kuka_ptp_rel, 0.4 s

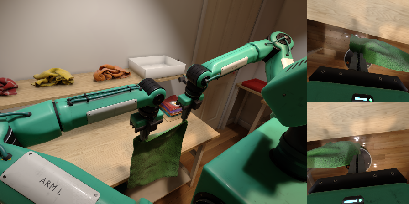R joints 137 33 -114 126 -63 72 -98, 426 -104 356, 13 -1 -99, -1 -100 1, 3. L joints 111 38 -90 128 104 -90 89, 427 110 336, 13 0 -99, -1 -100 0, 4. Torso joints 635. Base. Camera 55 356 757, 69 -52 -51, -57 -82 7

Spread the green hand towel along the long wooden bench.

R: PTP_REL {A1 -1.11, A2 -0.28, A3 -0.68, A4 0.55, A5 -1.59, A6 -1.06, A7 0.85}
R: GRIP(0.0)
L: PTP_REL {A1 -1.18, A2 0.05, A3 -0.84, A4 0.45, A5 -1.67, A6 0.73, A7 0.24}
L: GRIP(0.0)
